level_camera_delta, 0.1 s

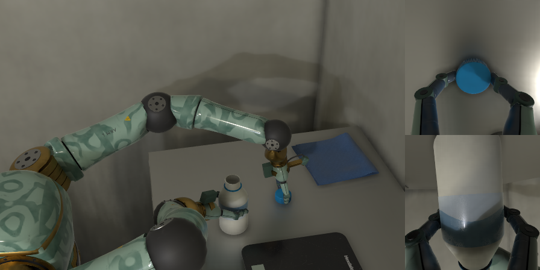R 28 733 759, 70 39 59, -64 -1 76, 54, tips 0 -33 96, 0 32 97. L 145 785 837, 14 99 2, 17 0 -99, 31, tips 0 22 96, 0 -20 97. Camera 799, -3 59 81, 100 5 0

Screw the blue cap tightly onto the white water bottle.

R500500500500500500485t500530493i500456480 L500500500500500500485t500491498i500513497
